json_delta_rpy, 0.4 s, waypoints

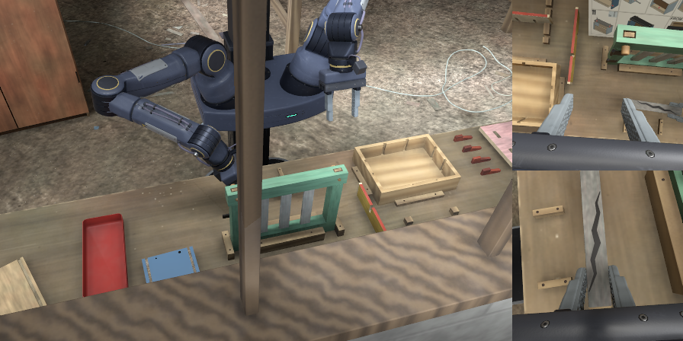R 442 -169 70, 5 50 -87, 100 -9 1, 27. L 479 83 317, 35 -1 -94, -2 -100 0, 60. Base. Camera 1387 -417 1143, -67 20 -72, 27 96 1

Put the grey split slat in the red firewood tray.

{"right": {"position": {"x": -42.3, "y": -119.7, "z": 48.1}, "rotation": {"roll": 0.4, "pitch": 0.4, "yaw": -24.5}, "grip": 0.00}, "left": {"position": {"x": -1.0, "y": -0.5, "z": 0.4}}}
